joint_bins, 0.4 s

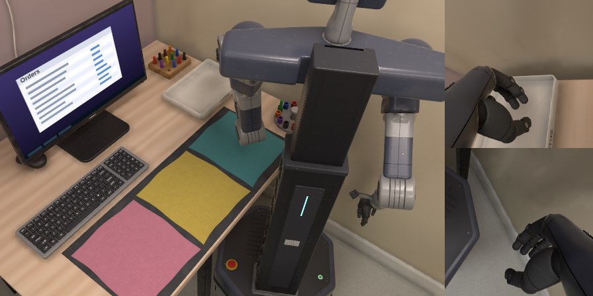R joints -5 -49 19 81 52 -21 -53, 62 -290 503, -30 1 -96, 96 0 -30, 30, tips 15 24 125, 21 69 125, 4 69 125, -12 70 122, -28 72 109. L joints -26 12 47 119 1 -90 -15, 439 282 842, 2 0 -100, -99 -13 -2, 19, tips 15 -30 124, 24 -64 126, 6 -64 125, -10 -40 66, -21 -39 59. Torso joints 529. Base. Camera -862 182 1843, 66 6 -74, 13 -99 4

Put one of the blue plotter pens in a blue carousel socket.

127 129 128 127 129 129 127 78 128 128 128 128 128 128 128 128 128 128 128 128 128 128 128 173 174 135 88 105 134 100 52 128 128 128 128 128 128 128 128 128 128 128 128 128 128 128 129 128 128 128
